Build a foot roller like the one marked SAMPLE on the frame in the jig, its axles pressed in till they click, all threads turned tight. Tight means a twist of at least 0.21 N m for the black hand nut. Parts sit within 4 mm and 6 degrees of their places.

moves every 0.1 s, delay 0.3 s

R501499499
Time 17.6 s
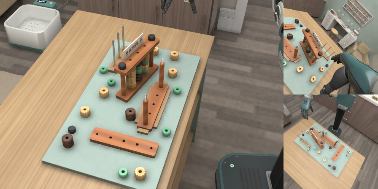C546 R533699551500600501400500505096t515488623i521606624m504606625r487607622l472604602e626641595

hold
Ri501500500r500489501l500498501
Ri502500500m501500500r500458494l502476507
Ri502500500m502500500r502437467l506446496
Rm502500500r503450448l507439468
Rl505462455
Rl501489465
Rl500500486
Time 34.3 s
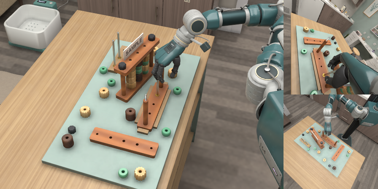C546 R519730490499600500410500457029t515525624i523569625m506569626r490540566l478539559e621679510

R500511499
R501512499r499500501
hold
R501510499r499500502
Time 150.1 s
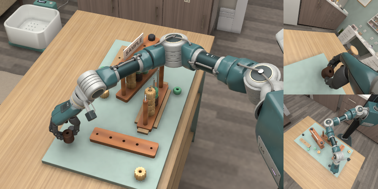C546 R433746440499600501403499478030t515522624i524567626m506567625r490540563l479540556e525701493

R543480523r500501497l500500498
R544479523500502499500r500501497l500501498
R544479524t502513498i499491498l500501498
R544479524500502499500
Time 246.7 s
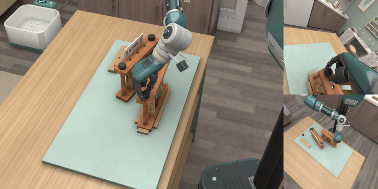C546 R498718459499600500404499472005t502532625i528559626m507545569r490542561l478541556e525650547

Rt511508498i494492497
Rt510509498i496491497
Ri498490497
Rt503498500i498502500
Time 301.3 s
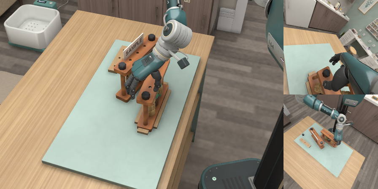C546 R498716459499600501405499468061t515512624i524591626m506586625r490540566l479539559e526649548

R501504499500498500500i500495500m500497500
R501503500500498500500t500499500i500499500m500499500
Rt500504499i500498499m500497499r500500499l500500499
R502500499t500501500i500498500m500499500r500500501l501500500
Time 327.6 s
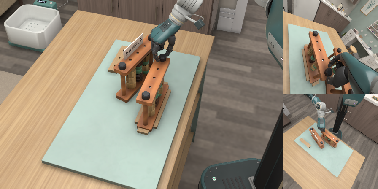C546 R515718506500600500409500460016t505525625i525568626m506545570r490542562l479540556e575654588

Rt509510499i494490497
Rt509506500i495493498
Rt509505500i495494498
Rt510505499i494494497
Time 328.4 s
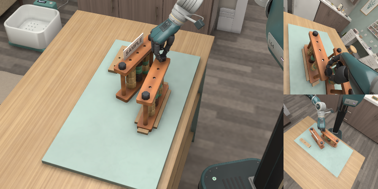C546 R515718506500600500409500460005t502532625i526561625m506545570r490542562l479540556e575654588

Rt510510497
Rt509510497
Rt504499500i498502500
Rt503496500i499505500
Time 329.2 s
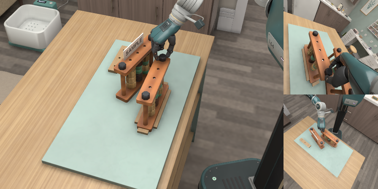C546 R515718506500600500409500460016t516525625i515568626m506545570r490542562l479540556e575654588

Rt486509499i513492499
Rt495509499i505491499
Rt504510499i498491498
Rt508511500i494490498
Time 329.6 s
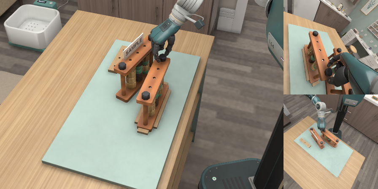C546 R515718506500600500409500460014t501527625i528566626m506545570r490542562l479540556e575654588

Rt509507500
R501500499i495494498
Rt510505499i495494498
Rt510505499i494494498
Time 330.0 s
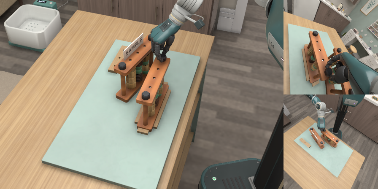C546 R515718506500600500408500460002t500535625i529559625m506545570r490542562l479540556e575654588

Rt511505498i493494497
Rt512507498i493494497
Rt512508497i493493497
Rt511509497i494492497
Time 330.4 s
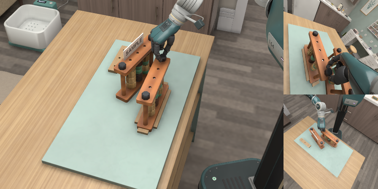C546 R515718506500600500409500460006t503531625i526561626m506545570r490542562l479540556e575654588

Ri496492498
Rt504500500i497501500
Rt502498500i499504500
Rt502496500i499505500
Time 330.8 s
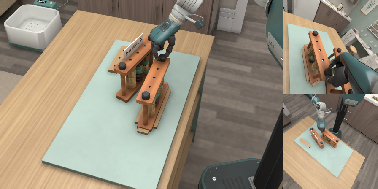C546 R515719506500600500409500460012t513528624i516565625m506545570r490542562l479540556e575654588

Rt498497500i502504500
Rt491499500i509501500
Rt484504500i514496500
Rt484508500i515492500
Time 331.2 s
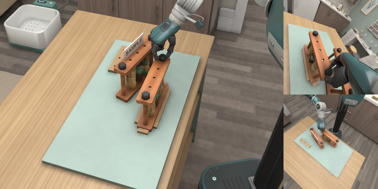C546 R515718506500600500409500460017t516525625i515569625m507545570r490542562l479540556e575654588

Rt491509500i508492500
Rt500510500i500491499
Rt507511499i495490498
Rt508510499i494490498
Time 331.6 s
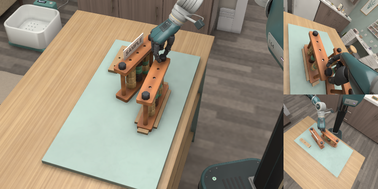C546 R515718506500600500408500460011t499528625i531565626m506545570r490542562l479540556e575654588

Rt509506499i495493498
Rt509505500i495494498
Rt510505499i494494497
Rt511505499i494494497
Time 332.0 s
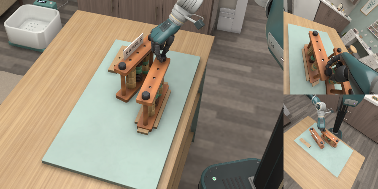C546 R515718506500600500409500460002t500535625i529559626m506545570r490542562l479540556e575654588

Rt512506498i493494497
Rt512507498i493493497
Rt512508497i494492497
Rt510510497i496491497
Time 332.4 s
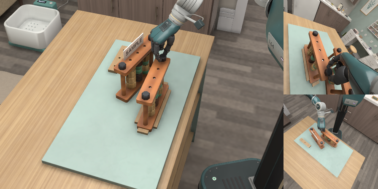C546 R515719506500600500409500460007t504531625i524563626m506545570r490542562l479540556e575654588

Rt508511497i498491498
Rt503499500i498503500
Rt502496500i499505500
Rt500496500i500505500
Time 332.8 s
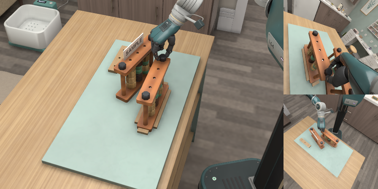C546 R515719506500600500409500460012t514528625i516565625m506545570r490542562l479540556e575654588

Rt494498500i506502500
Rt487502500i513498500
Rt483507500i515493500
Rt488509500i511492500
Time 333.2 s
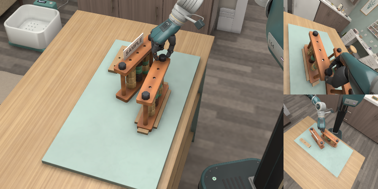C546 R515718506500600500409500460018t515524625i515570625m507545570r490542562l479540556e575654588

Rt496509499i503492499
Rt505510499i497491498
Rt509510499i494490497
Rt509506500i495493498
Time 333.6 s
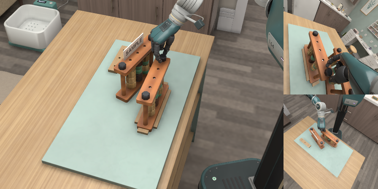C546 R515718506500600500409500460008t498531625i532563626m506545570r490542562l479540556e575654588

Rt509505500
Rt510505500i495494498
Rt511505499i494494498
Rt512505498i493494497
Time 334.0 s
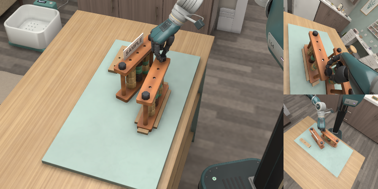C546 R515718506500600500409500460002t500534624i529560625m506545570r490542562l479540556e575654588

Rt512506497i492494497
Rt512508497i493493497
Rt510510498i494492498
Rt508511498
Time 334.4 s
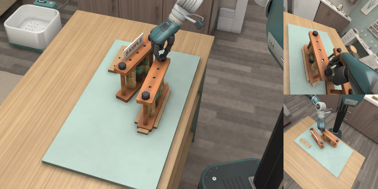C546 R515718506500600500409500460009t506530625i523563625m506545570r490542562l479540556e575654588

Rt504500500i498501500
Rt503497500i499504500
Rt502496500i500505500
Rt497497500i503503500
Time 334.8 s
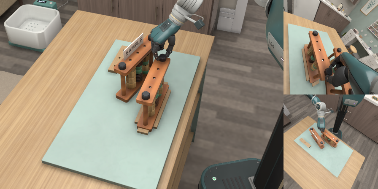C546 R515719506500600500409500460012t514528625i515565625m506545570r490542562l479540556e575654588

Rt489500500i510500500
Rt484505500i515495500
Rt485508499i514492499
Rt493509499i507492499
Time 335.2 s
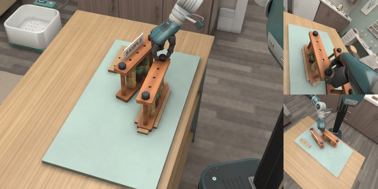C546 R515718506500600500409500460018t514524625i517570626m506545570r490542562l479540556e575654588

Rt502510500i499491499
Rt507511499i494490498
Rt509507500
Ri495494498
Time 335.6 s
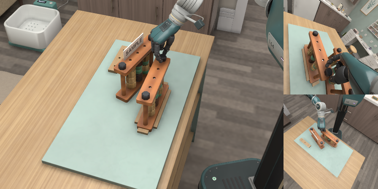C546 R515718506500600500409500460006t498532624i532561625m506545570r490542562l479540556e575654588

Rt509505500i495494498
Rt510505499i494494498
Rt511506498i493494497
Rt512506498i493494497
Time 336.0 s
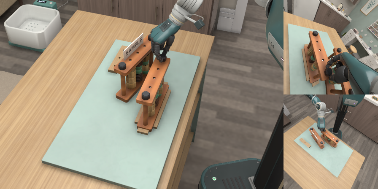C546 R515718506500600500409500460003t501534625i528560625m506545570r490542562l479540556e575654588

Rt512508497i493493497
Rt511509497i494492497
Rt509510497i496492498
Rt504500500i497501500
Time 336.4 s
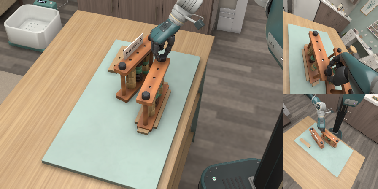C546 R515719506500600500409500460010t508529625i521564625m506545570r490542562l479540556e575654588

Rt503498500i499503500
Rt502496500i499505500
Rt499497500i501504500
Rt492499500i507502500
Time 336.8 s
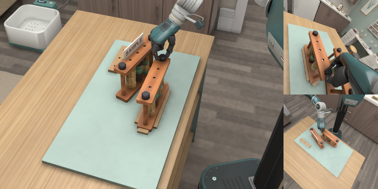C546 R515719506500600500409500460013t515527625i515566625m506545570r490542562l479540556e575654588

Rt485503500i513497500
Rt484508500i515493500
Rt489509500i510491500
Rt498510499i502491499
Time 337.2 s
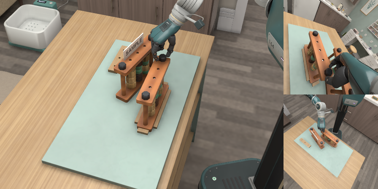C546 R515718506500600500409500460018t511524625i519570625m506545570r490542562l479540556e575654588

Rt506510499i496490498
Rt509510499i494490497
Rt509506500i495493498
Rt509505500i495494498
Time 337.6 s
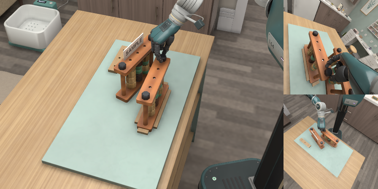C546 R515718506500600500408500460003t499534625i531560625m506545570r490542562l479540556e575654588

Rt510504500i494494498
Rt511505499i493494498
Rt512506498i493494497
Rt512507498i493494497
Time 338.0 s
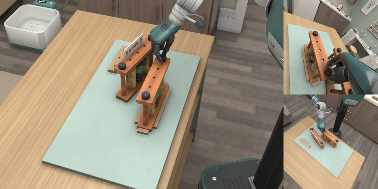C546 R515718506500600500409500460003t501534625i528560625m506545570r490542562l479540556e575654588

Rt512508497i494493497
Rt510510497i495492497
Rt509510497i498491498
Rt504499500i498502500
